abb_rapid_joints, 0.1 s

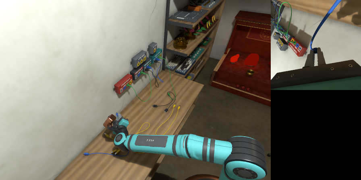R joints -20 2 116 -97 53 71, 781 69 183, 81 -55 -20, 27 66 -70, 11. Camera 213 449 1037, 52 -51 -68, -73 -68 -6
MoveAbsJ [-19.6,2.1,116.4,-97.4,52.9,71.4], vmax, fine, tool0;
g_MoveTo 10.7;

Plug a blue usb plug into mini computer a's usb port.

MoveAbsJ [-14.0,0.2,117.6,-105.0,49.6,63.0], vmax, fine, tool0;
g_MoveTo 0.5;
